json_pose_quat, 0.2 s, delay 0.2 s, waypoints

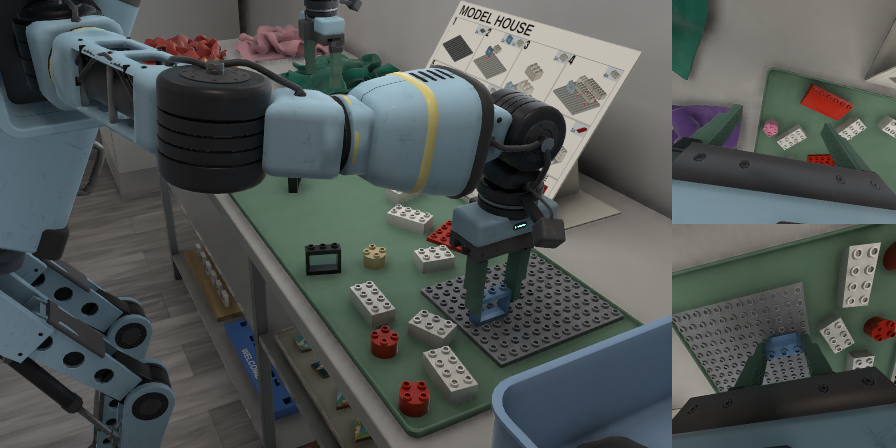R 455 -619 46, 0 0 -100, -100 -3 0, 47. L 560 84 112, 0 0 -100, 0 -100 0, 110. Base. Camera 21 -1085 490, 38 78 -50, 90 -44 0
{"right": {"position": [0.455, -0.619, 0.046], "rotation": [0.001, 0.716, -0.698, 0.000], "gripper": 0.047}, "left": {"position": [0.560, 0.084, 0.112], "rotation": [0.001, 1.000, 0.001, 0.000], "gripper": 0.110}, "base": [0.000, 0.000, 0.000]}

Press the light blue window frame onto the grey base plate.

{"right": {"position": [0.456, -0.617, 0.046], "rotation": [0.002, 0.716, -0.698, -0.002], "gripper": 0.058}, "left": {"position": [0.561, 0.084, 0.113]}}
